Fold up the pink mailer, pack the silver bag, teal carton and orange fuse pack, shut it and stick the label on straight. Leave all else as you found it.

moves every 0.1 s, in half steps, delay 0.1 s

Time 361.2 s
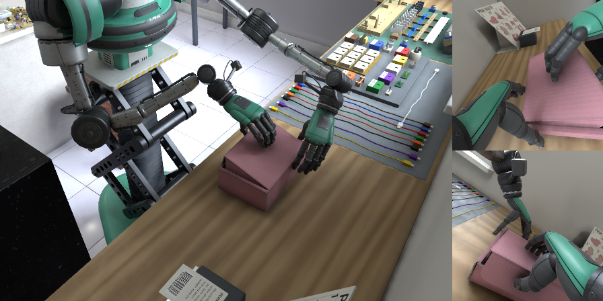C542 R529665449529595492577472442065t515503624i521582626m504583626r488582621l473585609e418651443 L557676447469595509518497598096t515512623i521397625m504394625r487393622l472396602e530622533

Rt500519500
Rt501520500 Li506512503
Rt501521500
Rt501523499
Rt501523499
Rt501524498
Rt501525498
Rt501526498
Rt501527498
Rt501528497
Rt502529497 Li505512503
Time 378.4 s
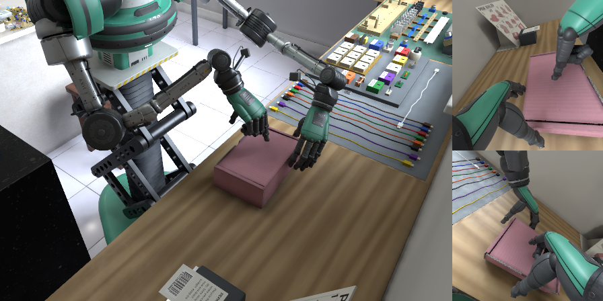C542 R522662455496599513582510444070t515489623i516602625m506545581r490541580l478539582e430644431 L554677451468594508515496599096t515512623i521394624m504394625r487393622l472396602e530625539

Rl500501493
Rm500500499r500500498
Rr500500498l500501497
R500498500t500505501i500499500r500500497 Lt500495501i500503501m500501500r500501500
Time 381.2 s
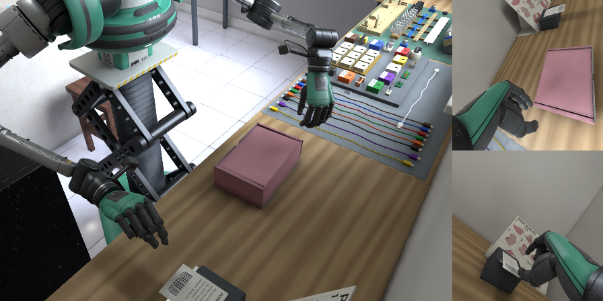C542 R470659356556561444551421465019t515523624i515570625m506544574r490540566l479539560e358617420 L559657462485598515485483597026t515481625i521439625m504439626r487439621l472436609e535618556

R514538491494500494500 Lt501490498i500505499m500503499
Lt500496500i500500501m499500500
Lt500493499i500501500m500501500
Lt499502501i500497501m500498501
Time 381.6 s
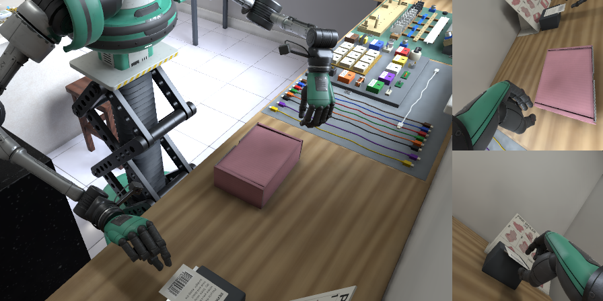C542 R472668352559555442546417468019t515523624i515570625m506544574r490540566l479539560e364624420 L560657462485598515485482597012t516469624i521442625m504441625r487439621l472437609e536618556

Lt500499500m500499500
hold
R502504496498500498500 Lt500499500
R506514488496498494500
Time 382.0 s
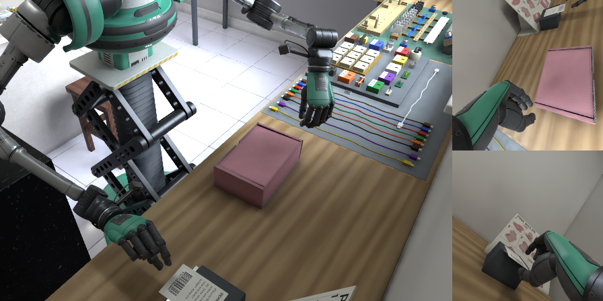C542 R472668353559555442546417468019t515523624i515570625m506544574r490540566l479539560e364624420 L559657462485598515485483597013t515468624i521439626m504439625r487439621l472436609e535618556

R513520480494498492500
R521518475496498494500
R525512477496498496500t500503500i500497500
R521506483498500498500t500504500i500496500
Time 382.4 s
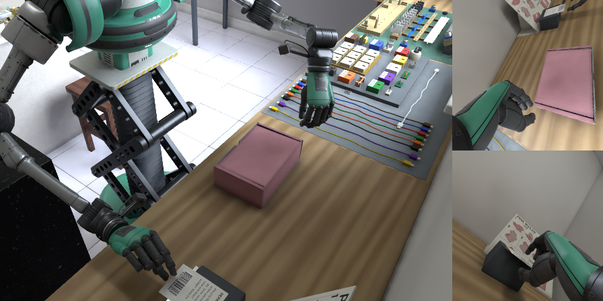C542 R475671349562551441543414472019t515523624i515570625m506544574r490540566l479539560e370627418 L559657462485598515485483597013t515467624i521439626m504439625r487439621l472436609e536618556

R514502489t500504500i500496500
Rt500504500i500496500
Rt500501500i500499500
Rt500503499i500496499m500500499l500500499
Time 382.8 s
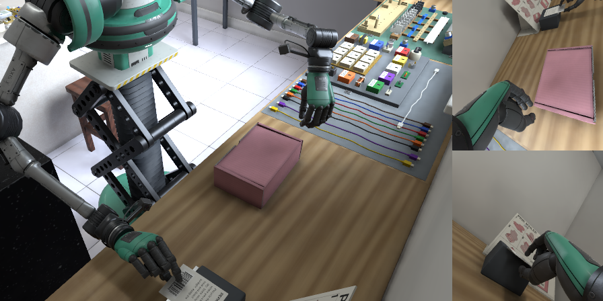C542 R479672346563550440542414472012t515528624i515566625m506544574r490540566l479539560e374629417 L559657462485598515485483597013t515467624i521439626m504439625r487439621l472437609e536618556

Rt500501500i500497500m499500500l501500500
Rt500503500i500496500m499500500
Rm500500501
Rt499503500i500496500
Rt499503500i500496500
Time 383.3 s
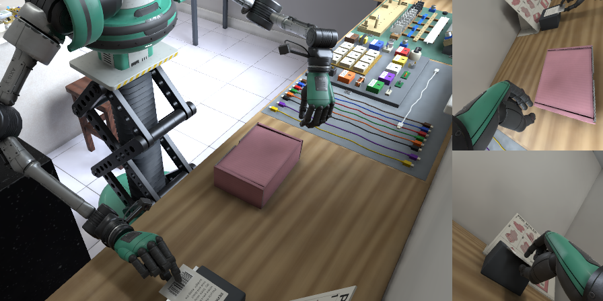C542 R479672346563550440542414472008t516530624i516562625m506543574r490540566l479539560e374629417 L559657462485598515485483597013t515467624i521439626m504439625r487439621l472437609e536618556

Ri500496500
Rt500503500i500495500
Rt500503500i500495500
Rt500503500i500495500
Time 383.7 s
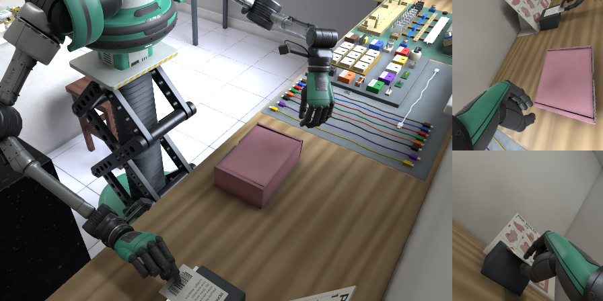C542 R479672346563550440542414472002t515533624i516557625m506543575r490540566l479539560e374629417 L559657462485598515485483597013t515467624i521439626m504439625r487439621l472437609e536618556

Rt500503501i501495500
Rt500503501i500498500
Rt500504500i500500499
Rt500502499i500496499
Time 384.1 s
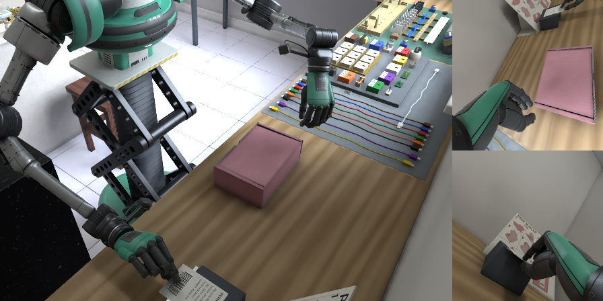C542 R479672346563550440542414472000t515536625i516554626m506543575r490540566l479539560e374629417 L559657462485598515485483597013t515467624i521439626m504439625r487439621l472436609e536618556

Rt501508497i502492497m500500498r500500499l500500499
Rt501513495i502487495m500500497r500500497l500500497
Rt502515495i503484494
Rm500500497r500500497
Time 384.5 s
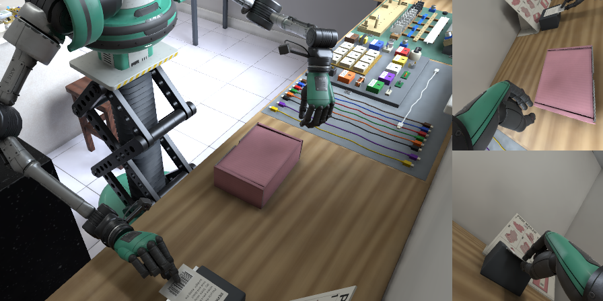C542 R479672346563550440542413472000t515537624i517552626m506544574r490540566l479539559e374629417 L559657462485598515485483597013t515467624i521439626m504439625r487439621l472437609e536618556

Rm500500497r500500497l501500498
R502504502t500512496m500500497l501501498
Rm500500497r500500497l501501498 L500500500
Rm500500497r500500497l500500498
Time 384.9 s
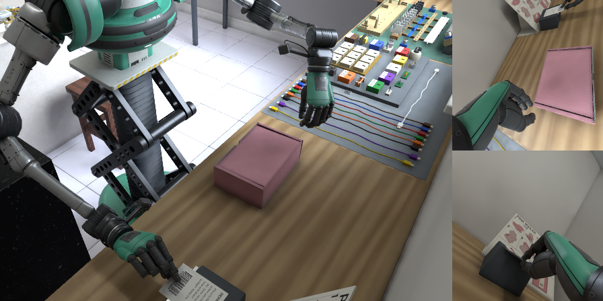C542 R478671346563549440541413472000t516539624i519551626m506544569r490540561l479539556e374629417 L559657462485598515485483597013t515467624i521439626m504439625r487439621l472436609e536618556

R502500502
R498490506t500513495m500500497r500501497l500500498
R494478508
R490472512
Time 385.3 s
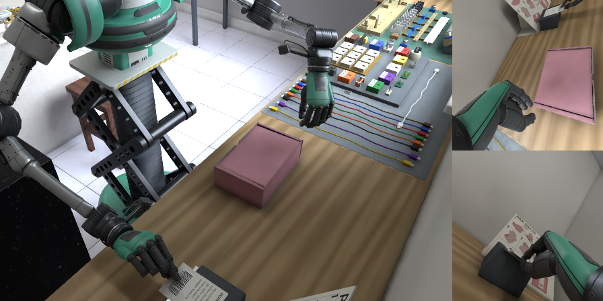C542 R478671346563549440541413472000t516539624i519551626m506544567r490540559l479540554e373628417 L559657462485598515485483597013t515467624i521439626m504439625r487439621l472437609e535618556

R486468511t501512496m500501498r499501499l500501499
R486470511
R486472509
R486470507t503511496m500501499r500501499l500501499
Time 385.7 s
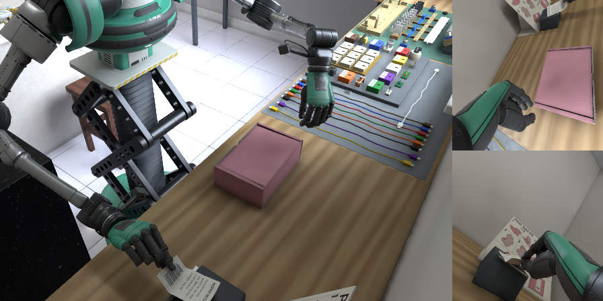C542 R476664348563550440542414472000t515540623i520549625m506544564r490542557l478541552e368625417 L559657462485598515485483597013t515467624i521439626m504439625r487439621l472437609e536618556

R486466509
R488448510e472474505
R495438520e474480511
R522450553498500498500t504512496r500501500
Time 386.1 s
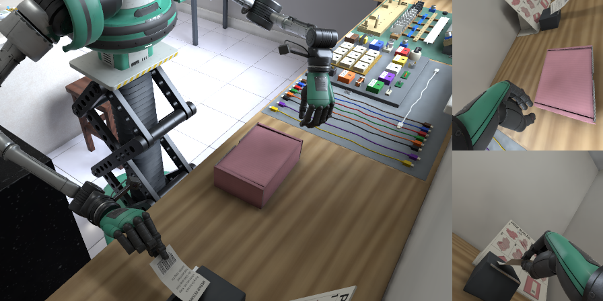C542 R473656350563550440542414472000t515540624i520549625m506545563r490542556l478542551e362619418 L559657462485598515485482597013t515467624i521439626m504439625r487439621l472436609e536618556

R545468584498500496500
R554474596
R556476598498498496500
R554482598e523540525
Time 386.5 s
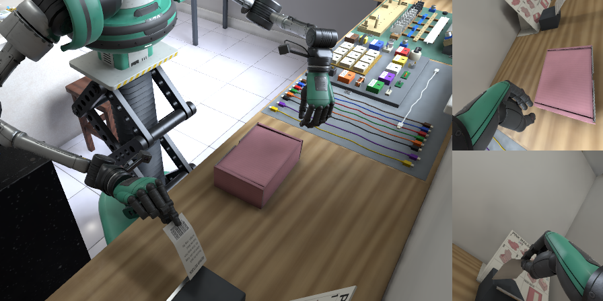C542 R480648365563548440541413473000t515540624i520549625m506545563r490543556l478542551e361625424 L559657462485598515485482597013t515467624i521439626m504439625r487439621l472437609e535618556

R554486598498498498500t505512495e529542523
R554490598498500498500e535548529
R556494598498500496500e541552536
R556496598498498496500
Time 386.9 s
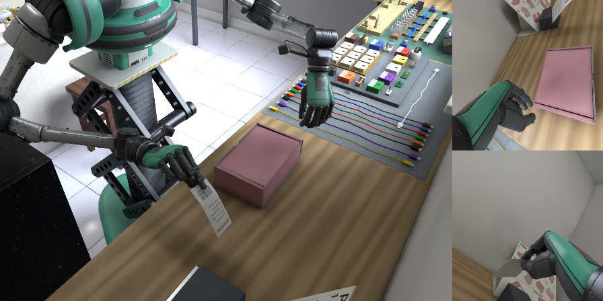C542 R492645386565546439539412474000t516540623i520549625m506545563r490543556l478542551e367634430 L559657462485598515485482597013t515467624i521439626m504439625r487439621l472436609e535618556

R556498598498498496500
R554500598498498498500
R554500598498498498500t506512496
R554500598498498496500
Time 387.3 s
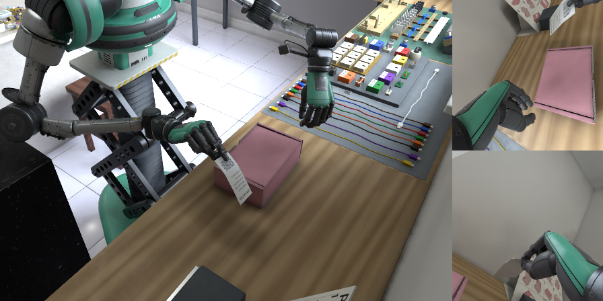C542 R504644408566544439537410475000t516540623i520549625m506545563r490543556l478542551e378645440 L559657462485598515485482597013t515467624i521439626m504439625r487439621l472437609e535618556

R556502596498498496500
R556504596498498498500
R553504592498498498500
R541504574
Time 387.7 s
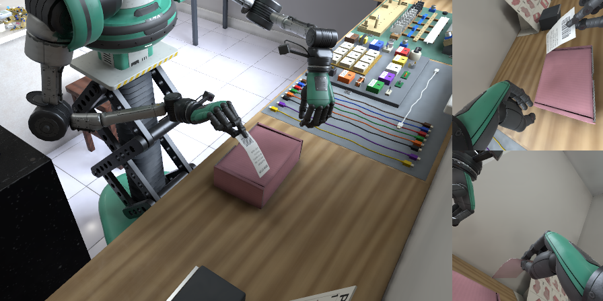C542 R516645429567542439535409477000t516540623i520549625m506545563r490543556l478542551e390652452 L559657462485598515485482597013t515467624i521439626m504439625r487439621l472437609e535618556

R528504551500500498500
R513502525
hold
hold
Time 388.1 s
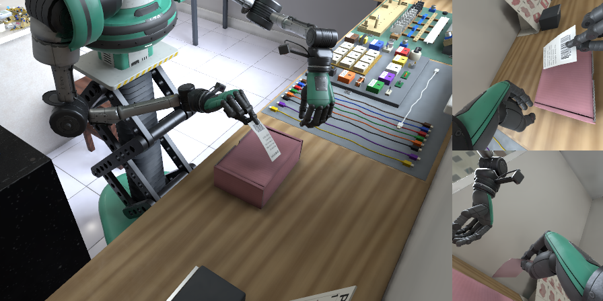C542 R523645441567540438534409478000t516540623i520549625m506545563r490543556l478542551e398654458 L559657462485598515485483597013t515467624i521439626m504439625r487439621l472436609e535618556

hold
R498502500504500498500e502500490
R498504500508502494500e507500486
R498506500512506492500e511500484
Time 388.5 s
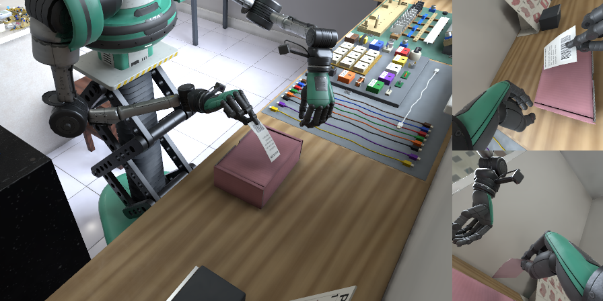C542 R522646441568541439534409476000t516540623i520549625m506545563r490543556l478542551e398654457 L559657462485598515485483597013t515467624i521439626m504439625r487439621l472436609e535618556

R496508500518508491500e513500484
R496508500520508491500e513500486
R496508500520508491500e510500498
R496508502518508489500
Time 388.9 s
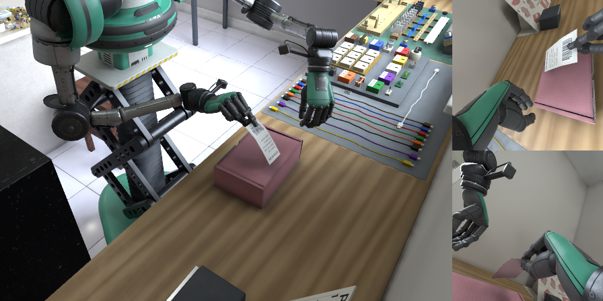C542 R522647441568543441526410464000t516540623i520549625m506545563r490543556l478542551e400654454 L559657462485598515485483597013t515467624i521439626m504439625r487439621l472436609e535618556

R496506502518508489500e510502504
R496508500520508491500e512502494
R496508500518506491500e510500498
R498506500514506493500
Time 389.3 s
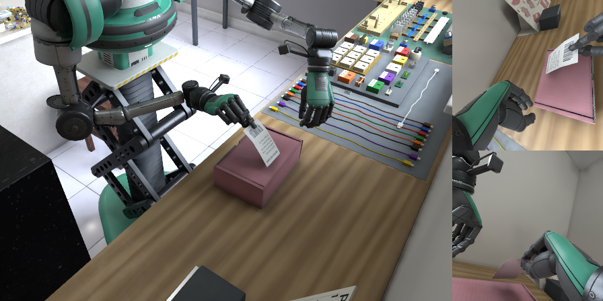C542 R521649441568547443517415450000t516540623i520549625m506545563r490543556l478542551e403654454 L559657462485598515485483597013t515467624i521439626m504439625r487439621l472437609e535618556

R498504500512504494500
R498502500506502496500
hold
hold
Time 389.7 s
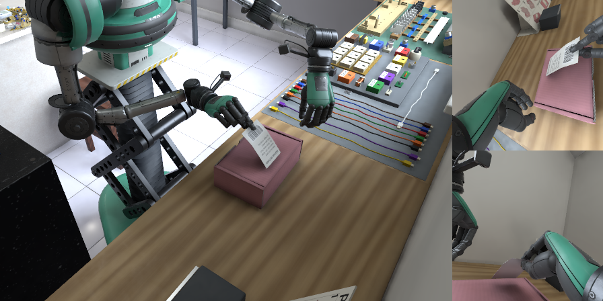C542 R521650441568548445512419443000t516540623i520549625m506545563r490543556l478542551e403654456 L559657462485598515485483597013t515467624i521439626m504439625r487439621l472436609e535618556

R502502496500502500500 L488502488502494500500
R502508494502504500500 L475504475502486502500
R500522496 L459504460504476502500
R496532502 L450506450506470502500
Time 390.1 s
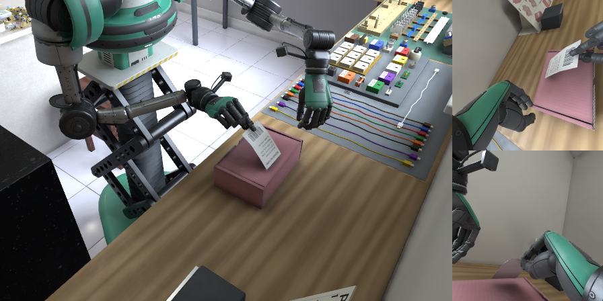C542 R521651440568548444510419442000t516540623i520549625m506545563r490543556l478542551e404654456 L557658459484597515480482596013t515467624i521439626m504439625r487439621l472437609e535619554

R490538506 L446508444506468502500
R486536507500500502500 L444508444506466502500
R484536509502500504500 L444508444506466502500
R486532511 L446508446506468504500
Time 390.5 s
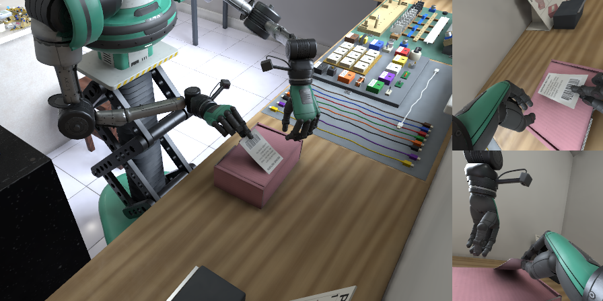C542 R519659441567549444511419442000t516540623i520549625m506545563r490543556l478542551e403654456 L546660448478596515459476588013t515467624i521439626m504439625r487439621l472437609e533622545

R488528510502500502500 L456508456504474504500
R492520506502500502500 L469504469504482502500
R496510504 L485502485502490500500
R498502502 L494500496
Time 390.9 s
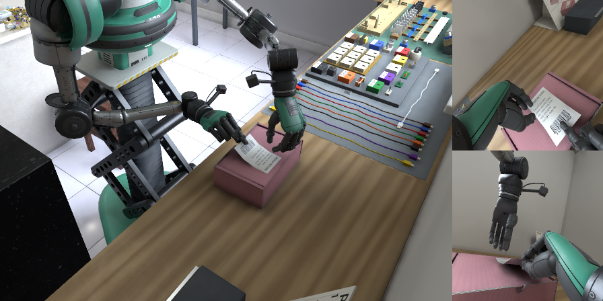C542 R516665443566551445512420441000t516540623i520549625m506545563r490543556l478542551e401654457 L536661439473595514444472578013t515467624i521439626m504439625r487439621l472437609e530623534

hold
hold
hold
L496510498
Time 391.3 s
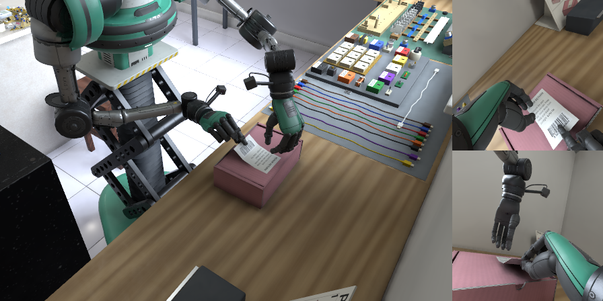C542 R516665443566551445512420441000t516540624i520549625m506545563r490543556l478542551e400654457 L536661438473595514442472577013t515467624i521439626m504439625r487439621l472437609e529624534

L492522496
L488528496
L490526496
L494524498
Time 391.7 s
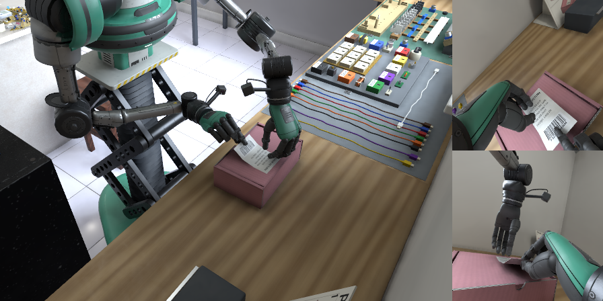C542 R516665443566551445512420441000t516540624i520549625m506545563r490543556l478542551e400654457 L534666437473595514442472577013t515467624i521439626m504439625r487439621l472437609e528625533

L498522500
L500518500
L498522502i500498500
L498522504
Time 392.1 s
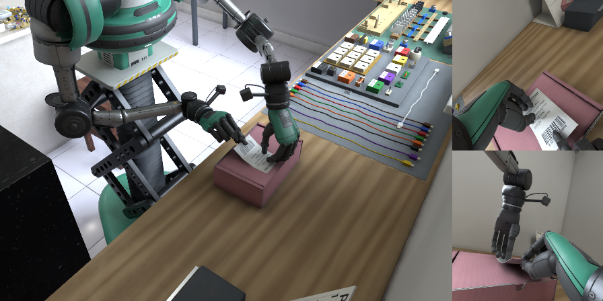C542 R516665443566551445512420441000t516539624i520549625m506545563r490543556l478542551e400654457 L534668436473595513442473577010t515467624i521442625m504442624r487440621l472437609e527626533

Li500496501m500496502r500498501
Li500495501m500495503r500497502
Li500494502m500494504r500496502
Rt504510497i499489496 Li501493502m500493504
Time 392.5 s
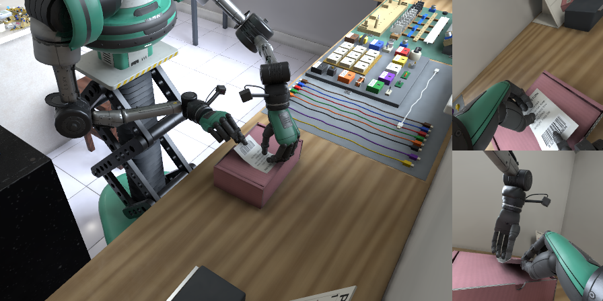C542 R516665443566551445512420441000t516539624i520549625m506545563r490543556l478542551e401654457 L534669436474596513442474577010t515467624i521443624m504443623r488441620l472437609e527626533

R500498498t502503499i500497499 Lm500492504r500495502
R500496496t500499500i500501500 Li501492502m500492504r500495502
R500496494 Lm500491504r500494502
R502498494t501501499 Li500492503m500491505
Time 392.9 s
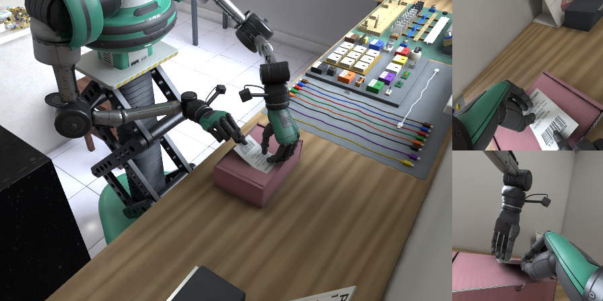C542 R516664443566551445512420441000t516537624i519549625m506545563r490543556l478542551e400654457 L534669436474596513442474577010t515467624i521441624m504442624r488440621l472437609e527626533

R502498494t501501500 Li500492503m500490505r499494503
R502496494t501500499i501504501
R498498498t500494500i500514502m500499503r500499502l500499501 Li500491502m499490505
R492500502t500486499i498524500m500499506r500500504l500500503 Lm499489505
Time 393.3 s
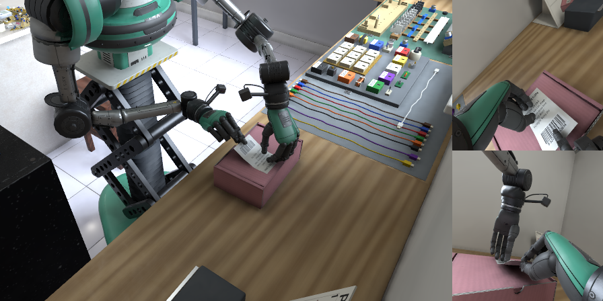C542 R516664442566551445512420441000t516535624i520548625m506545563r490543556l478542551e400654456 L534668437474596513442474577011t515467624i521441625m504441625r488439622l472437609e527626533

R486500507t499485499i496522500r500499504l500499503 Lr499494502
R481496513t498488499i496508499m500500506r500497505l501498506 Li501490502
R475496519m500500505r500497504 Lm500487505
R475498519i499495500m500499505r500498504l500500503 Lm500486505
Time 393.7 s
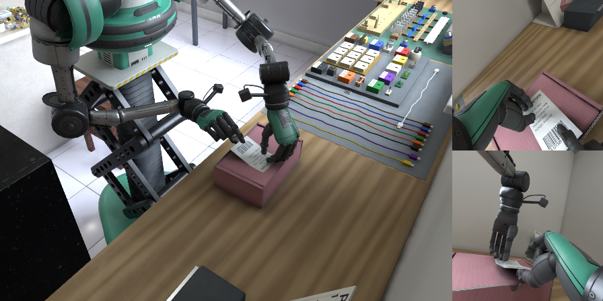C542 R513664444566550445512420441023t517519624i516569625m506544570r490541561l478540556e399654456 L533668436474596513442474577011t515467624i521441625m504442625r487440622l472437609e527626533

R483498513t497500500m500500502l500500502 L502522504i501490502r500493502
Rt500505501m500500502r500500502 Lm499486505
Rt500508501m500500501
R504502496t501509501r500501501l501500501
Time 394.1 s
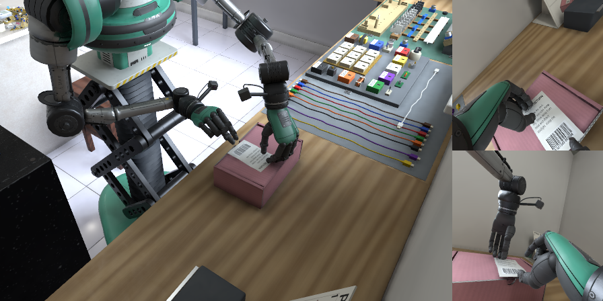C542 R510663446566551445512420441020t515520624i515565626m506544573r490539565l478539559e395653457 L533668436474596513442474577013t515467624i521439625m504441625r488438622l472437609e527626533

Rt500507500r500501501 Lm499486504r499495501
hold
R504502496 Lm499485505
R506504496 Li500492502
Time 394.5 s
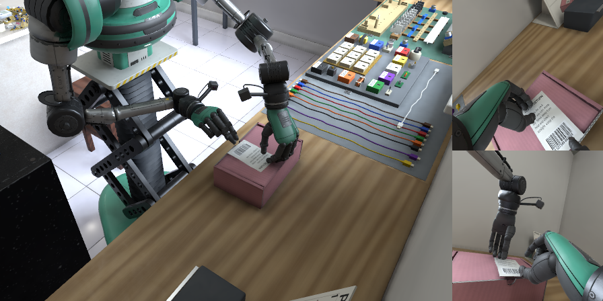C542 R510663446566551445512420441012t515528624i515565626m506544574r490540566l479539560e396653457 L533668436474596513442474577013t515467624i521439625m504440625r487438622l472437609e527626533

Lr500496502
R504502496 Li500493502m499485505
hold
Lr500497501
R502502498500500502500i499500500 Lm499485505
R502502502496496506500
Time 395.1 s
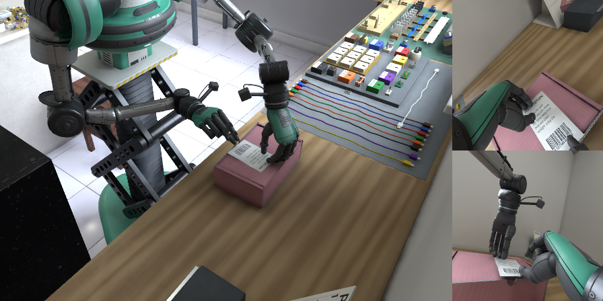C542 R511663446566551445512420441011t515528624i515565626m506544574r490540566l479539560e396654457 L533668436474596513442474577013t515467624i521439626m504440625r487438622l472437609e527626533

R502502506492494510500
R502504510485490515500 Lm500484505r500498501
R502504512483488519500 Li501494501
R501504514483488519500
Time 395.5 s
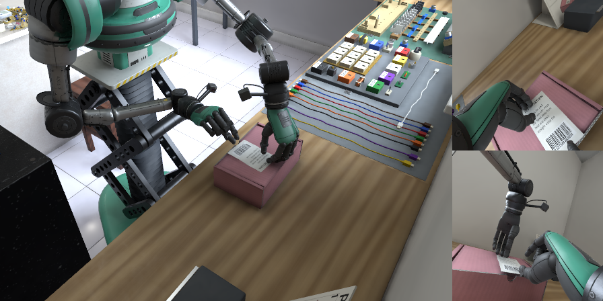C542 R510664448565552444522417449011t515528624i515566626m506544574r490540566l479539560e395653456 L533668436474596513442474577013t515467624i521439626m504440625r487438622l472437609e527626533

R503506514483488519500
R504506512483488519500 Lr500498501
R506508512485488519500
R507512514489488522500 Lm499483506
